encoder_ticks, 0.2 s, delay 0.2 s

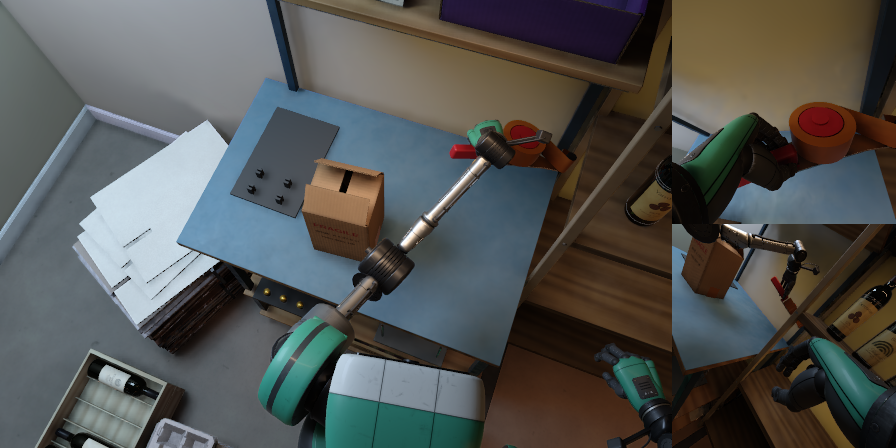R joints -8 43 33 128 90 -75 -32, 397 -274 213, 25 27 -93, 64 67 37, 22, tips 15 28 125, 23 66 126, 7 66 126, -10 40 66, -22 39 59. L joints 73 -3 -16 54 -8 -90 54, 717 155 243, 12 -17 -98, -77 -64 2, 15, tips 17 -28 124, 19 -58 126, 3 -58 125, -12 -57 121, -27 -57 109. Torso joints 260. Base. Camera -19 1 1448, 28 28 -92, 56 -82 -8
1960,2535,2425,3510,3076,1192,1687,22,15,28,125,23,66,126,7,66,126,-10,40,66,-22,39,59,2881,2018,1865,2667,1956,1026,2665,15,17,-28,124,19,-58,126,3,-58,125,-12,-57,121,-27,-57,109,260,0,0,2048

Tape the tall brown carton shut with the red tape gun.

1970,2538,2392,3484,3063,1189,1687,22,15,28,125,23,66,126,7,65,126,-10,41,65,-21,40,59,2875,1996,1902,2610,1920,1065,2655,1,14,-62,110,20,-34,115,5,-47,120,-12,-55,120,-27,-57,109,307,0,0,2048
